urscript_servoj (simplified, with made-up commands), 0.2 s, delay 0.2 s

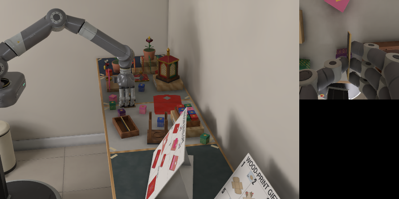R joints -36 59 -37 75 12 68 54, 699 142 91, -2 -9 -100, 23 -97 8, 0, tips 0 -12 175, 30 9 177, 0 9 177, -30 9 177. Torso joints 793. Base. Camera 775 -1816 1087, 3 89 -45, 100 -3 0
servoj([-0.6287, 1.0288, -0.6380, 1.3160, 0.2154, 1.1940, 0.9469])
rq_move(255)
set_thumb([0.000, -0.012, 0.175])
set_index([0.030, 0.009, 0.177])
set_middle([0.000, 0.009, 0.177])
set_ring([-0.030, 0.009, 0.177])
set_torso([0.793])
set_base([0.000, 0.000, 0.0000])

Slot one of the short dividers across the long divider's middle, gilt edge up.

servoj([-0.5374, 0.9967, -0.6395, 1.3929, 0.1741, 1.1422, 0.8058])
set_thumb([0.000, -0.003, 0.170])
set_index([0.030, 0.004, 0.175])
set_middle([0.000, 0.005, 0.176])
set_ring([-0.030, 0.005, 0.175])
set_base([0.000, 0.000, 0.0001])
